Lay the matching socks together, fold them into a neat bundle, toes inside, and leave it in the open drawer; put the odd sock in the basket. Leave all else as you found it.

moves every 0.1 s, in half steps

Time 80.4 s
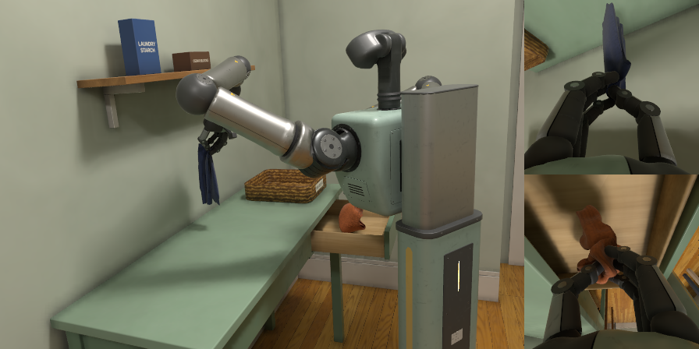C514 R582635656494599485592500462009t500481643i523499645m500507647r477499645e654531673 L449561617460582541423494437000t500504642i523501643m500488648r477500644e460511518

R512500525533500486500
R513502527531500487500
R513502527531500487500
R513500527533500486500
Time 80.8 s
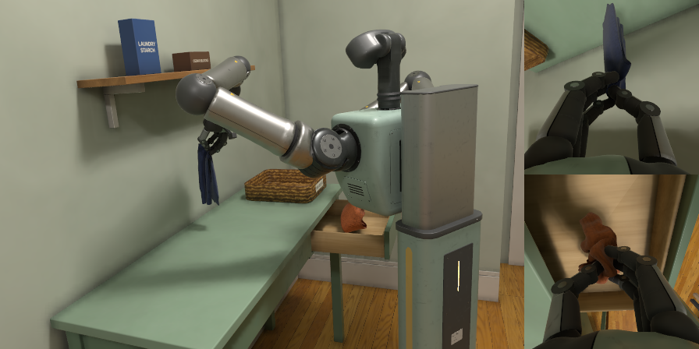C514 R585635663504599510592500462009t500481643i523499645m500508647r477499645e643526674 L449561616460582541423494437000t500504642i523501643m500488648r477500644e460511518

R512500523529500486500
R508500514519500492500
Rt500511496
hold
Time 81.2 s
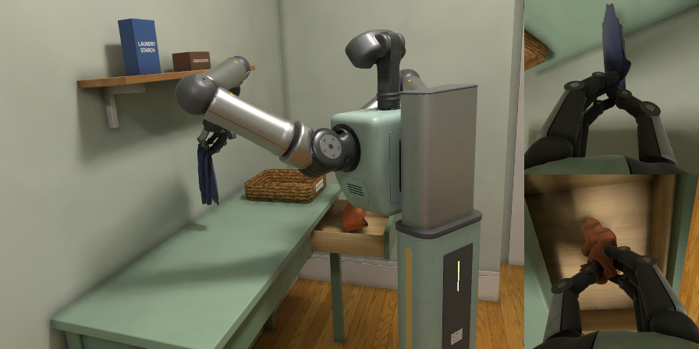C514 R586635667510597524592500462009t500481643i523499645m500508647r477499645e635525674 L449561616460582541423494437000t500504642i523501643m500488648r477500644e460511518

hold
hold
hold
R499498498
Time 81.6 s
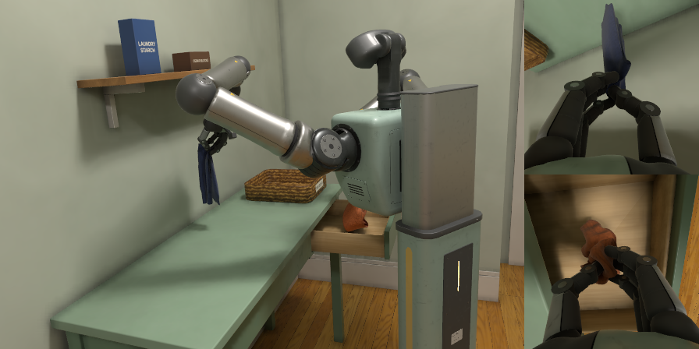C514 R587635667510597524592500462009t500481643i523499645m500508647r477499645e635525674 L449561616460582541423494437000t500504642i523501643m500488648r477500644e460511518

hold
R499500498
hold
hold
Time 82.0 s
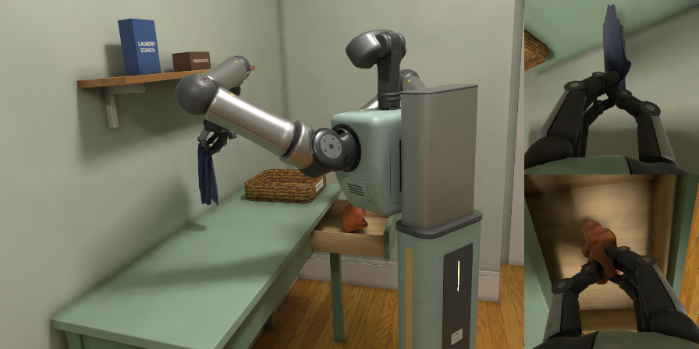C514 R586635666510597524592500462009t500481643i523499645m500508647r477499645e634525674 L449561616460582541423494437000t500504642i523501643m500488648r477500644e460511518

R502498499
hold
hold
hold
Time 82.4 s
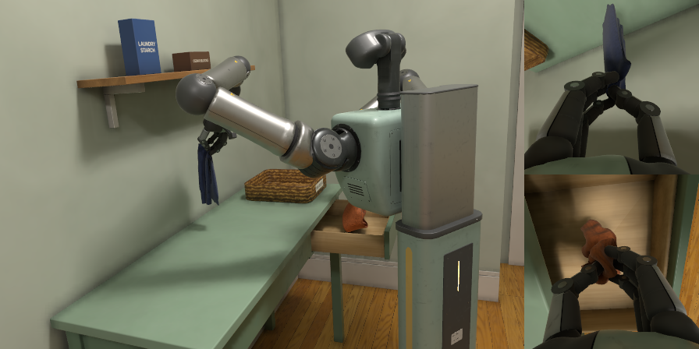C514 R586635666510597524592500462009t500481643i523499645m500508647r477499645e635525674 L449561616460582541423494437000t500504642i523501643m500488648r477500644e460511518

hold
R494508481498500501500
R488518464496500502500
R485524457496500502500
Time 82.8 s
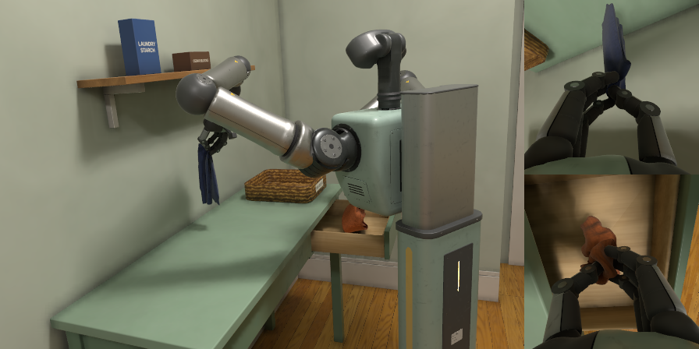C514 R585637663509597523592500462009t500481643i523499645m500508647r477499645e631526674 L449561616460582541423494437000t500504642i523501643m500488648r477500644e460511518

R485524457496500502500
R485522457493500503500e465514499
R485522458491500504500
R486524460491500504500
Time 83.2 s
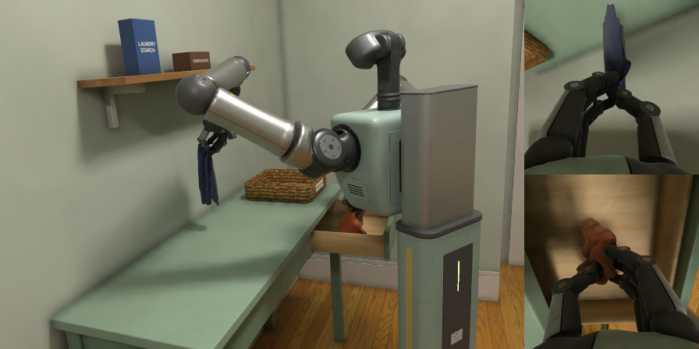C514 R581643653508598518592500462009t500481643i523499645m500508647r477499645e624529674 L449561616460582541423494437000t500504642i523501643m500488648r477500644e460511518

R486524460491500504500
R485524463491500506500
R485524463491500506500
R489524468491500504500
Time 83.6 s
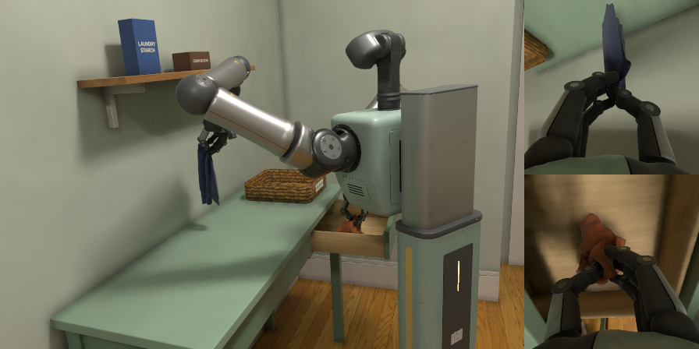C514 R577649645504599511592500462009t500481643i523499645m500508647r477499645e620535675 L449561616460582541423494437000t500504642i523501643m500488648r477500644e460511518

R491526473491500504500
R492526475489500505500
R493526477489500505500
R493526477491500506500
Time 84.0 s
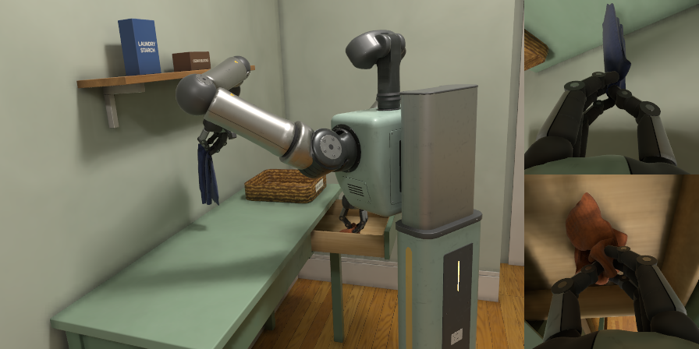C514 R575655639502600504592500462009t500481643i523499645m500508647r477499645e619541677 L449561616460582541423494437000t500504642i523501643m500488648r477500644e460511518

R495524476493500505500
R496514484494500502500
hold
hold
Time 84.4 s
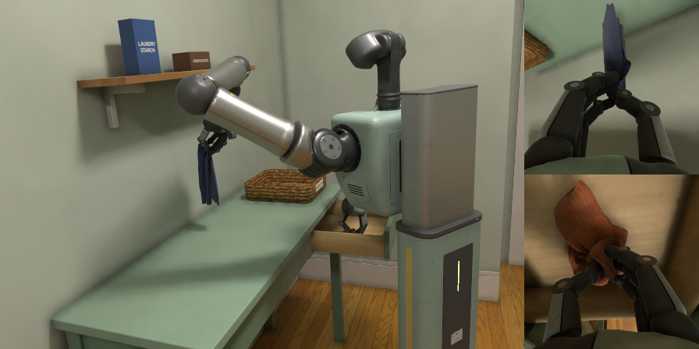C514 R574658636500600500592500462009t500481643i523499644m500508647r477499645e619544677 L449561616460582541423494437000t500504642i523501643m500488648r477500644e460511518

hold
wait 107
R498502501t500510497i500497499m500490496r500497499
Rt500508498i500502500m500494497r500502500
R498500501t500505500i500509501m500501498r500509501
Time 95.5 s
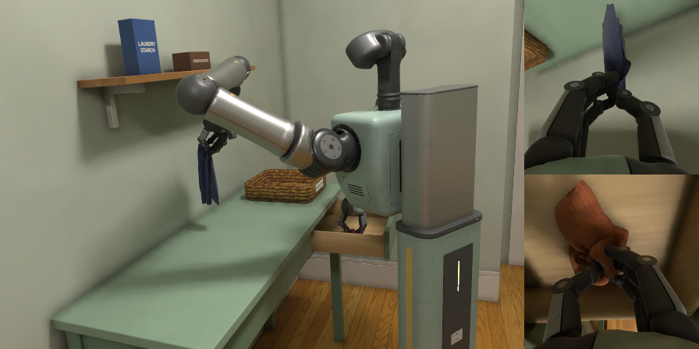C514 R573658636500600500592500462009t500481644i523500645m500508647r477500645e619545677 L449561616460582541423494437000t500504642i523501643m500488648r477500644e460511518

R496500502t500500501i500517502m500509499r500517502
R497502503t500502502i500513502m500506500r500513502
R499502503t500498501i500514501m500507500r500511501
R498500501t500499501i500510501r500505500
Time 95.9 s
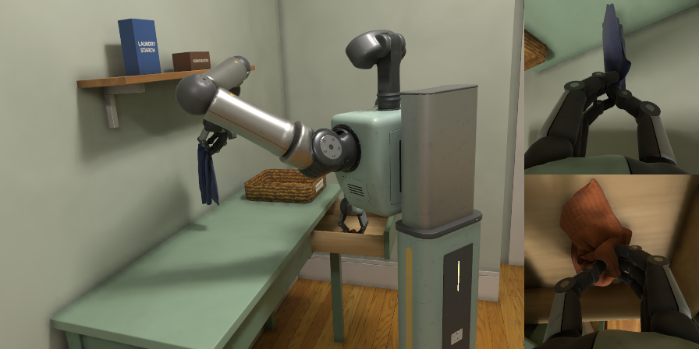C514 R572658637500600500592500462016t500482645i523515646m500516647r477515647e618545677 L449561616460582541423494437000t500504642i523501643m500488648r477500644e460511518

R498500501t500494501i500512501m500508500r500506500
R498500501t500497500i500502500m500504500r500501500
R498500501t500493500i500501500m500506500r500504500
R498500501t500495500i500498500m500503500r500502500
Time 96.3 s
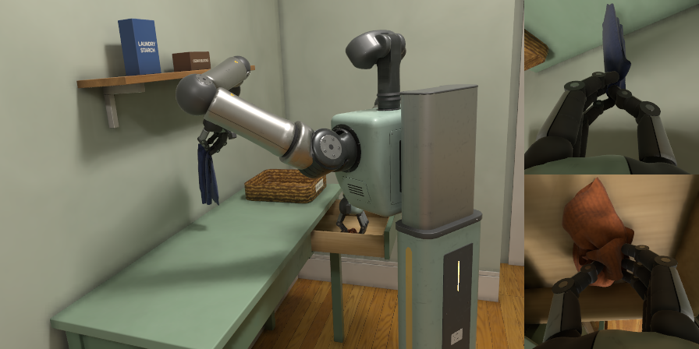C514 R571658637500600500592500462026t500478645i523523647m500522647r477519647e618545677 L449561616460582541423494437000t500504642i523501643m500488648r477500644e460511518

R498500501t500495500i500502500m500505500r500505500
R498500501t500499500i500501500m500500499r500502500
R496500502t500497500i500504500m500502500r500505500
R498496501t500494500i500506500m500504500r500507500
